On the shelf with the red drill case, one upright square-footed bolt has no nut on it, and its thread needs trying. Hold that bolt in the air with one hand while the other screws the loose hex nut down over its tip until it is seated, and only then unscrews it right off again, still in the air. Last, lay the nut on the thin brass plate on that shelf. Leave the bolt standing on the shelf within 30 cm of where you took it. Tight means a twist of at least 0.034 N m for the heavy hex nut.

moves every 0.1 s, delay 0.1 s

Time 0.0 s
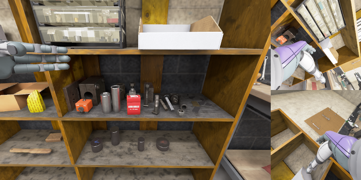C522 R598465314466491594590469530096t515488623i521606624m504606625r487607622e622546254 L463503299599502516516490402096t515512623i521394624m504394625r487393622e388564242 E489522

hold
E490508
E465527
E435551
E413568
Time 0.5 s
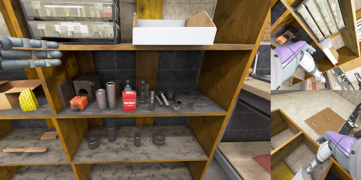C524 R595461314462491592589469533096t515488623i521606624m504606625r487607622e622543256 L461499294598502519520490402096t515512623i521394624m504394625r487393622e388560234 E485525

E411569
E431554
hold
hold
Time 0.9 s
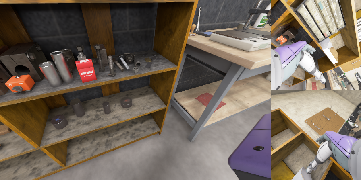C539 R558459345433491574572469562096t515488623i521606624m504606625r487607622e603541299 L439497280585502552552490415096t515512623i521394624m504394625r487393622e391558198 E466540

hold
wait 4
Rm500498500
Ri498500500m500481499r500489501
Ri496500500m500456485r500458494
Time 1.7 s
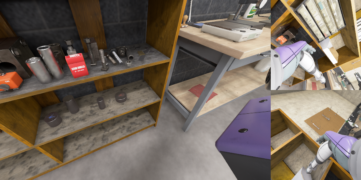C542 R551458350428491569568469567096t515488623i521606624m504606625r487607622e599540307 L437496276582502558558490419096t515512623i521394624m504394625r487393622e394557192 E464542

Ri495500500m502445462r502437467
Rm502459456r503449447
Ri498500500m502482469r502477457
Rr501496479
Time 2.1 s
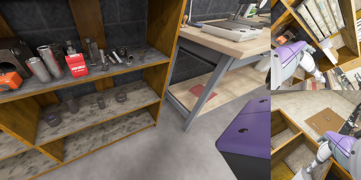C542 R551458350428491569568469567073t515488623i516605624m505548591r489543591e599540307 L437496276582502558558490419096t515512623i521394624m504394625r487393622e394557192 E464542

Rm500499493r500499493
Rr500500495
hold
Rr500501498 Li501500500r500511501
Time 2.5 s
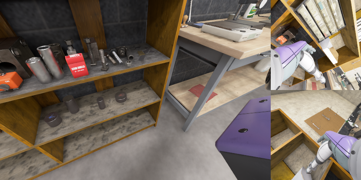C542 R551458350428491569568469567072t515488623i516605624m506544576r490539568e599540307 L437496276582502558558490419096t515512623i521394624m504394625r487393622e394557192 E464542

Li502500500m501500500r500542494
Li502500500m502500500r502563467
Lr503551448
Lr503524456
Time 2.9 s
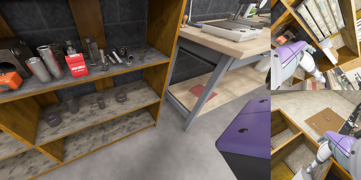C542 R551458350428491569568469567072t515488623i516605624m506543575r490540566e599540307 L437496276582502558558490419096t515512623i523395624m505394625r488437614e394557192 E464542

Lr501504478
Lr500501493
Lr500499495
R500496500 Lr500499497
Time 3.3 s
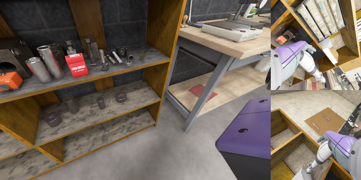C542 R551458350428491569568469567072t515488623i516605624m506543575r490540566e599540307 L437496276582502558558490419096t515512623i523394624m506394625r490461569e394557192 E464542

R501491499
R502482498
R502473498
R502467498
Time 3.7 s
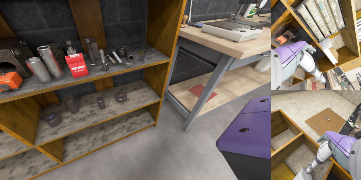C542 R551455349428491569568469567072t515488623i516605624m506543575r490540566e601535305 L437496276582502558558490419096t515512623i523394624m506394625r490460566e394557192 E464542

R502466497
R502473498
R501480499
R501489499
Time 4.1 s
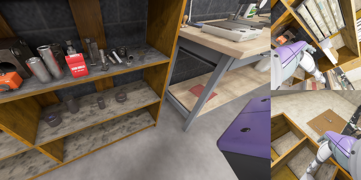C542 R552442349428491569568469567072t515488623i516605624m506543575r490540566e607520297 L437496276582502558558490419096t515512623i523394624m506394625r490460566e394557192 E464542

hold
R500499500
hold
hold
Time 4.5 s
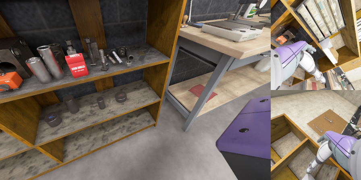C542 R552439348428491569568469567072t515488623i516605624m506543575r490540566e608516294 L437496276582502558558490419096t515512623i523394624m506394625r490460566e394557192 E464542

hold
R500499501502500498500
R500496502505501496500
R501494503509503493500
R501492503512505490500
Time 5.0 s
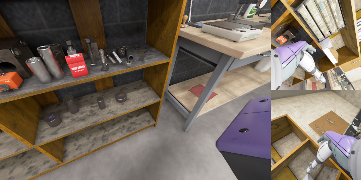C542 R552438349428491569567463564072t515488623i516605624m506543575r490540566e608517295 L437496276582502558558490419096t515512623i523394624m506394625r490460566e394557192 E464542

R499490503515506487500
R498489503519508484500
R496489503522511481500
R493490501525513478500
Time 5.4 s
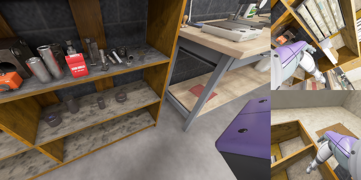C542 R552434350434488574563437546072t515488623i516605624m506543575r490540566e607520297 L437496276582502558558490419096t515512623i523394624m506394625r490460566e394557192 E464542

R489490498528515474500
R484493496531519470500
R478496495533522468500e492515512 Le500500500
R470500491536524466500e490517513
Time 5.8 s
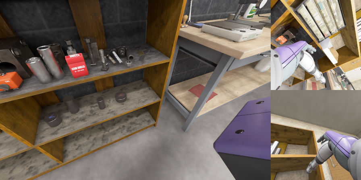C542 R548430350447479582537407501072t515488623i515606624m506543575r490540566e605525300 L437496276582502558558490419096t515512623i523394624m506394625r490460566e394557192 E464542

R462504487540527463500e488517516
R453513487543529462500e486517516
R447520485546530462500e484515516
R440529483549531461500e481514517
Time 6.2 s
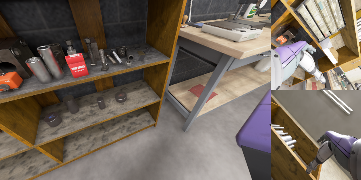C542 R532432345463454581479419445072t515488623i515606624m506543575r490540566e601531306 L437496276582502558558490419096t515512623i523394624m506394625r490460566e394557192 E464542

R435537482551530461500e480513517
R431547482555528460500e479512517
R431555482557525461500e478509516
R431565485559523461500e476508516
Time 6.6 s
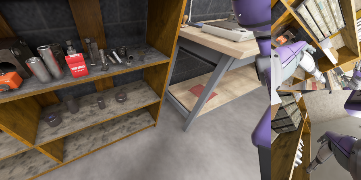C542 R505447335457424549426499433072t515488623i515606624m506543575r490540566e593536312 L437496276582502558558490419096t515512623i523394624m506394625r490460566e394557192 E464542

R435572488561519462500e478506514
R440578492562514461500e477504514
R448581497561510460500e475502514
R457581503559507460500e475500513
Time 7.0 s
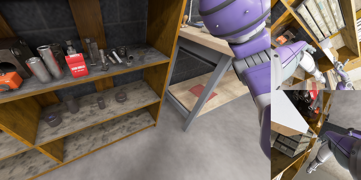C542 R480473329429430504431569479072t515488623i515606624m506543575r490540566e583539318 L437496276582502558558490419096t515512623i523394624m506394625r490460566e394557192 E464542

R468576509555504462500e477499511
R477572513553502461500e476498511
R487563517547500462500e476497510
R494555520544499462500e477496509
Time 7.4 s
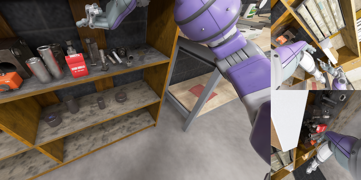C542 R465507330404488474475583550072t515488623i515606624m506543575r490540566e574540323 L437497276582502558558490419096t515512623i523394624m506394625r490460566e394557192 E464542

R501545521539499464500e478496508
R506536520534499466500e480496507
R509528519529500469500e483495505
R510520517525500473500e485495504
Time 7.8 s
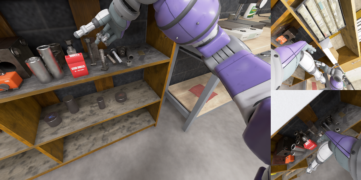C542 R465530340418555485510540591072t515488623i515606624m506543575r490540566e565538326 L437496276582502558558490419096t515512623i523394624m506394625r490460566e394557192 E464542

R511513514520500477500e487495503
R510509512515501480500e488496503
R509505509512501484500e490496502
R506504506509501488500e493499502
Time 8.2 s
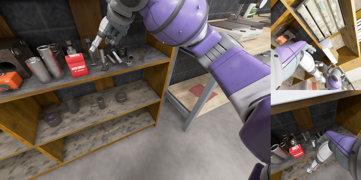C542 R470536346437577502518511598072t515488623i515606624m506543575r490540566e560536327 L437496276582502558558490419096t515512623i523394624m506394625r490460566e394557192 E464542

R504502504506501493500
hold
R501500500500500499500
hold
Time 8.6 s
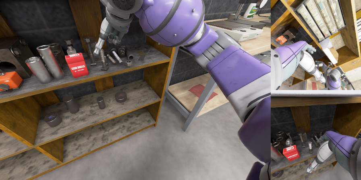C542 R472537348446584511520500598072t515488623i515606624m506543575r490540566e558535328 L437496276582502558558490419096t515512623i523394624m506394625r490460566e394557192 E464542

hold
R499501501 L500501501i501502501
R498503506t500506501i500495501 L502505507500498500500t500494501i500509501m500506500
R497507514t500511501i500489501 L504511515500496501500t500489501i500514501m500512500
R495511523t500511501i500489501 L507519526500494501500t500489501i500512500m500512500
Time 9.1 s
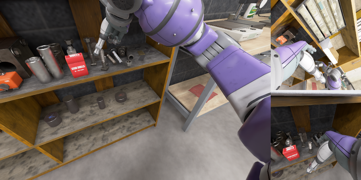C542 R472538349447584510519500598070t515489623i515604624m506543575r490540566e558535328 L437497277581502559558490420096t515511623i524398625m506395625r490460566e394557192 E464542

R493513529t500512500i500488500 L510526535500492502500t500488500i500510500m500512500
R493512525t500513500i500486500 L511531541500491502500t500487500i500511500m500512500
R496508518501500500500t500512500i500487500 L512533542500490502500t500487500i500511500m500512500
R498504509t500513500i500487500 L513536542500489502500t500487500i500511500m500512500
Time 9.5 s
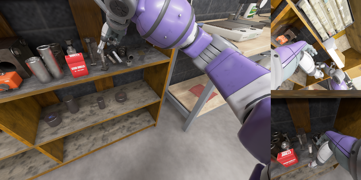C542 R469542359447584510519501598045t515505624i516587625m506543575r490540566e557538328 L440507291575504566567491426068t515495624i523414626m506411625r490460566e396562200 E464542

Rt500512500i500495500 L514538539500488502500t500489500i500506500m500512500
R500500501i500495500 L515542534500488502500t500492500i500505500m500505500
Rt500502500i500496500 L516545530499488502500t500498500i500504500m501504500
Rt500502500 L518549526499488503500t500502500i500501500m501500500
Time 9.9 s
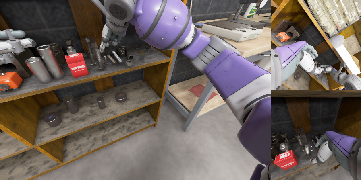C542 R469543362447584511519500598026t515519624i516577625m506543575r490540566e557538328 L445522307563506577577494437042t515481624i523424626m506425625r490460566e405573212 E464542

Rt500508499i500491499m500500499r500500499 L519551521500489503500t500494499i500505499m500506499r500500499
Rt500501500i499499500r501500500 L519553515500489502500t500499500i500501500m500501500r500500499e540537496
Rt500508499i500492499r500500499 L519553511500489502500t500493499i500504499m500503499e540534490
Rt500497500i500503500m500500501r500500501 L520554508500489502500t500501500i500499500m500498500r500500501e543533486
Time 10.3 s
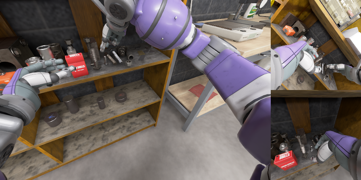C542 R469543362447584511519500598017t515524624i516570625m506543574r490540566e557538328 L452543317551509586586496450035t515478624i523429625m506429625r490460566e420589215 E464542

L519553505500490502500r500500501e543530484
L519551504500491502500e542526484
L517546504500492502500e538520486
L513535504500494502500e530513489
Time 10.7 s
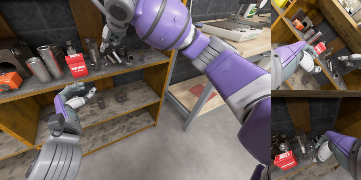C542 R469544362447584511519500598020t515522624i516572625m506543575r490540566e557538328 L459563320539510592592498461036t515478624i523428625m506427625r490460566e438601210 E464542

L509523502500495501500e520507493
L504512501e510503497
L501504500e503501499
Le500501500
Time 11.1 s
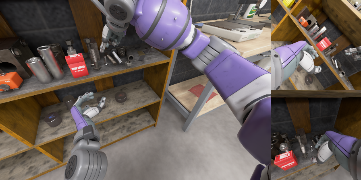C542 R469544362447584511519500598022t515521624i516573625m506543575r490540566e557538328 L464576321531510595595500469037t515479624i523428625m506427625r490460566e447605206 E464542

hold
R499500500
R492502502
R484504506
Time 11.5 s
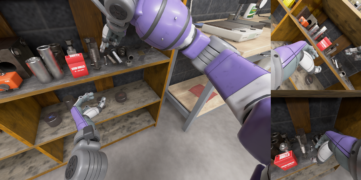C542 R469544362447584511519500598022t515521624i516573625m506543575r490540566e557538328 L464576321531510595595500469037t515479624i523428625m506427625r490460566e447605206 E464542

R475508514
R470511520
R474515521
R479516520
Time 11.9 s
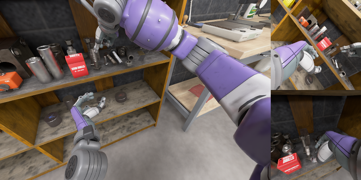C542 R460546367447584510519500598022t515521624i516573625m506543575r490540566e548539328 L464576321531510595595500469037t515479624i523428625m506427625r490460566e447605206 E464542

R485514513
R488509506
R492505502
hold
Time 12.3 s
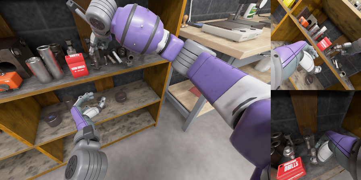C542 R452552372447584510519500598022t515521624i516573625m506543575r490540566e542541328 L464576321531510595595500469037t515479624i523428625m506427625r490460566e447605206 E464542

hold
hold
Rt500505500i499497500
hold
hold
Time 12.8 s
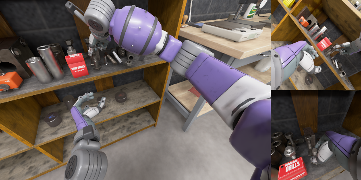C542 R452552372447584511519500598021t515522624i515572625m506543575r490540566e541541328 L464576321531510595595500469037t515479624i523428625m506427625r490460566e447605206 E464542

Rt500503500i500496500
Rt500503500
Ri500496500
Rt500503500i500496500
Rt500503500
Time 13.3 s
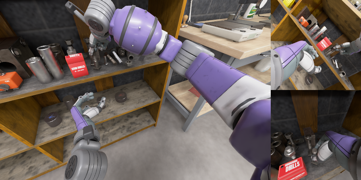C542 R452552372447584511519500598012t515528624i515567625m506543575r490540566e541541328 L464576321531510595595500469037t515479624i523428625m506427625r490460566e447605206 E464542

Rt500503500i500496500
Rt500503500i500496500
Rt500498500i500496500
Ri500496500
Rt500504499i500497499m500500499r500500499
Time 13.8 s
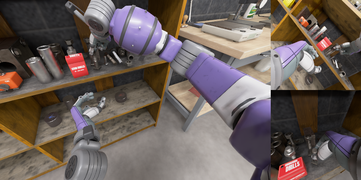C542 R452552372447584511519500598008t515530624i515563625m506543575r490540566e541541328 L464576321531510595595500469037t515479624i523428625m506427625r490460566e447605206 E464542

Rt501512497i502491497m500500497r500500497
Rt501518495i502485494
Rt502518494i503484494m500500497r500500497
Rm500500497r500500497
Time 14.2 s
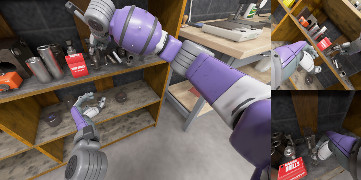C542 R452552372447584511519500598006t515531624i516561625m506543572r490540564e541541328 L464576321531510595595500469037t515479624i523428625m506427625r490460566e447605206 E464542

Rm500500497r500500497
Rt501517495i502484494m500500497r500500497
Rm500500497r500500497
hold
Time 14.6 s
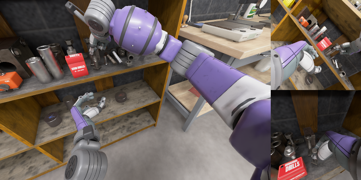C542 R452552372447584511519500598005t516532624i516561625m506544569r490540560e541541328 L464576321531510595595500469037t515479624i523428625m506427625r490460566e447605206 E464542

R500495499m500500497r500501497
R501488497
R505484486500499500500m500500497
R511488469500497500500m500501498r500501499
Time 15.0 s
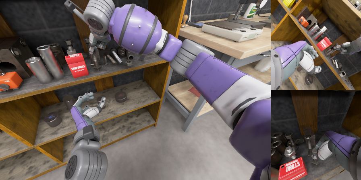C542 R452551372447584511519500598005t515532624i516561625m506544566r490541557e541540328 L464576321531510595595500469037t515479624i523428625m506427625r490460566e447605206 E464542

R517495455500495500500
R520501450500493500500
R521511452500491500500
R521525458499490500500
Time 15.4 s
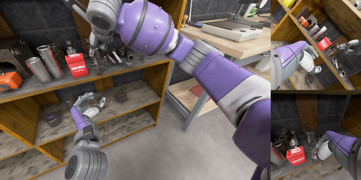C542 R458548356446584508513499599006t515532624i516560625m506545564r490542556e549540328 L464576321531510595595500469037t515479624i523428625m506427625r490460566e447605206 E464542

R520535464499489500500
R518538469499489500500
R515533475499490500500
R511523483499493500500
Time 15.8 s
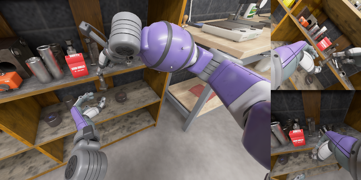C542 R465559342446584501501499600006t515532624i516560625m506545564r490542556e563546325 L464576321531510595595500469037t515479624i523428625m506427625r490460566e447605206 E464542

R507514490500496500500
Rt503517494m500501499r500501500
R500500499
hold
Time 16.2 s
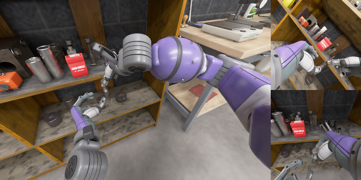C542 R469568336445584496492499600006t515532624i516560625m506545563r490542556e570549323 L464576321531510595595500469037t515479624i523428625m506427625r490460566e447605206 E464542

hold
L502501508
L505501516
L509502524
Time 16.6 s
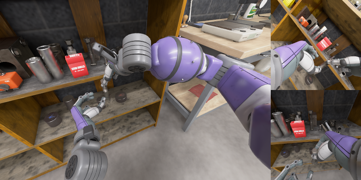C542 R469568336446584496492500600006t515532624i516561625m506546563r490543556e570549323 L464577322531510595595500469037t515479624i523428625m506427625r490460566e447605207 E464542

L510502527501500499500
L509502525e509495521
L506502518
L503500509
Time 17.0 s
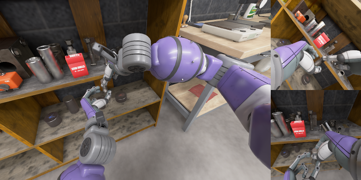C542 R469568336446584496492500600006t515532624i516561625m506546563r490543556e569548323 L467577332531509595595499469037t515479624i523428625m506427625r490460566e452604216 E464542

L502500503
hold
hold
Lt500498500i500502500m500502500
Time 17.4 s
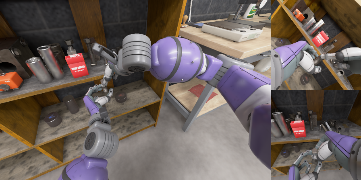C542 R469568336446584496492500600006t515532624i516561625m506546563r490543556e569549323 L468578335531509595595499469037t515479624i523428625m506427625r490460566e453604218 E464542

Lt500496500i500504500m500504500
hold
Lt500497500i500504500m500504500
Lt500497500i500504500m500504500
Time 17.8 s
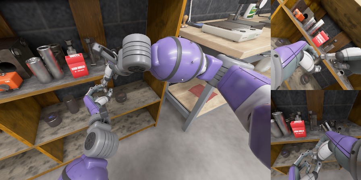C542 R469568336446584496492500600006t515532624i516561625m506546563r490543556e570549323 L468578335531509595595499469030t515476624i523431625m506430625r490460566e453604218 E464542

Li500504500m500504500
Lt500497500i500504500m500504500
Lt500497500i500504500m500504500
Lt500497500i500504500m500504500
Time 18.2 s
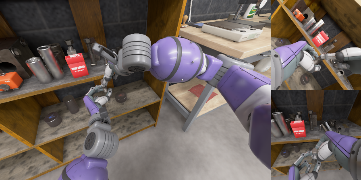C542 R469568336446584496492500600006t515532624i516561625m506546563r490543556e570549323 L468578335531509595595499469023t515473624i523436625m506435625r490460566e453604218 E464542

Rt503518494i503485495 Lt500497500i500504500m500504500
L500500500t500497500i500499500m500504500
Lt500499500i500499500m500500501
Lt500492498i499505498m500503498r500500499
